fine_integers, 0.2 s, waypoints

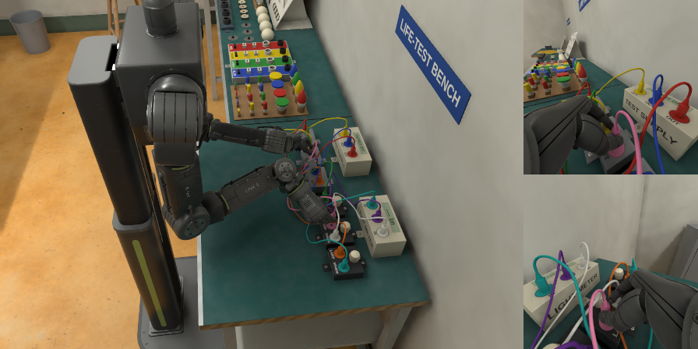R 450 -124 69, 65 12 -75, 18 -98 0, 4, tips 13 28 104, 13 49 106, 6 38 52, -8 36 47, -18 35 42. L 448 154 67, 65 -11 -75, -17 -98 0, 3, tips 15 -29 105, 13 -50 106, 6 -38 53, -9 -36 47, -18 -35 43. Base. Camera 157 -894 1050, 8 70 -71, 99 -12 0
44968,-12394,6863,-28730,-2604,-10746,355,1320,2750,10435,1318,4908,10564,576,3823,5243,-816,3649,4659,-1835,3510,4240,44818,15373,6727,28773,-2515,10771,252,1507,-2859,10455,1306,-4985,10581,569,-3755,5292,-893,-3593,4663,-1835,-3502,4266,0,0,0

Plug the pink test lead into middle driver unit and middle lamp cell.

44879,-12461,6880,-28730,-2605,-10746,0,1332,3806,10113,1516,3725,10151,573,3792,5286,-826,3620,4679,-1792,3466,4283,44783,15347,6730,28770,-2513,10771,0,1423,-4057,10056,1524,-3799,10200,562,-3709,5340,-867,-3574,4678,-1771,-3422,4330,-4,5,0
